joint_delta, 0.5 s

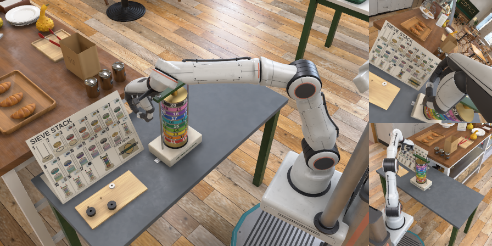R joints -31 17 77 -49 73 34, 669 273 342, 0 1 -100, 97 -26 0, 6, tips 25 47 155, 25 86 156, 9 64 89, -15 61 80, -32 59 72. Torso joints 428. Base. Camera 7 1006 1303, 38 -59 -72, -84 -54 0

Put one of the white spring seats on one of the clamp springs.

R580431478552550331494t500505498i501496498m500500500r500500500l501500500 B500500500
